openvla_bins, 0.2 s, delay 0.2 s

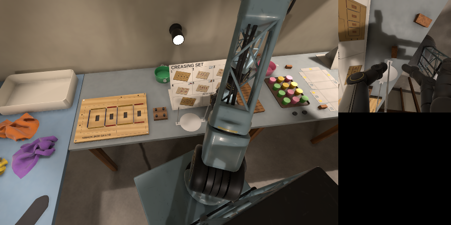R 288 -17 987, -17 64 75, 43 73 -53, 37, tips 0 -31 176, 30 122 159, 0 29 178, -30 125 157. Base. Head -25 56. Camera 923, 0 -56 -83

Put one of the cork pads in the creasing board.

128 132 134 128 128 128 63 128 128 128 128 128 128 128 128 128 128 128 128 128 128 128 128 128
